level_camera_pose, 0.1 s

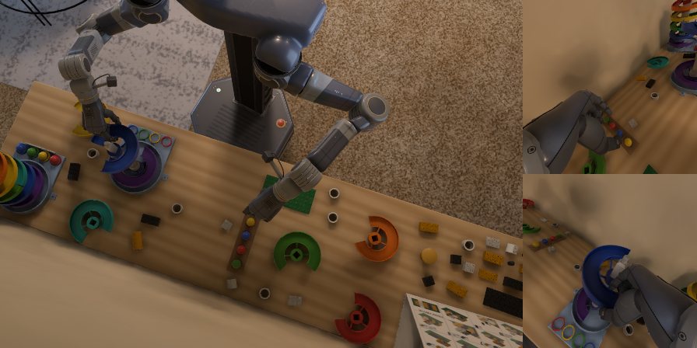R -461 1266 416, 28 96 -5, -11 -2 -99, 20, tips 14 22 124, 14 69 125, 7 45 63, -10 43 56, -22 42 51. L -25 1253 183, -25 96 12, 68 8 73, 27, tips 15 -17 124, 15 -76 126, 7 -43 74, -10 -40 66, -21 -39 59. Base. Camera 2250, 0 98 21, 100 0 0
R385817354528596495489498401020t500500500i500500500m500500500r500500500l500500500 L494813296475596512568508573027t500500500i500500500m500500500r500500500l500500500 B500500500

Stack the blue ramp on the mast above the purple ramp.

R385828354528596495489498401005t502521495i504480494l501499501 Lr500499499
